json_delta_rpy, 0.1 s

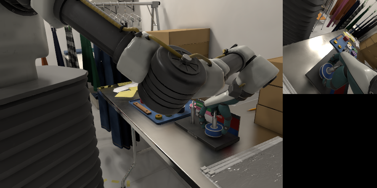R 372 -451 47, 0 0 -100, 18 98 0, 50, tips 15 14 124, 24 79 125, 6 79 125, -10 43 56, -22 42 51. Base. Camera -223 -610 384, 75 57 -34, 59 -81 -6

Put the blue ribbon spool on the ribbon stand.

{"arm": {"position": {"x": 0.4, "y": -0.6, "z": -1.6}, "grip": 0.37}}
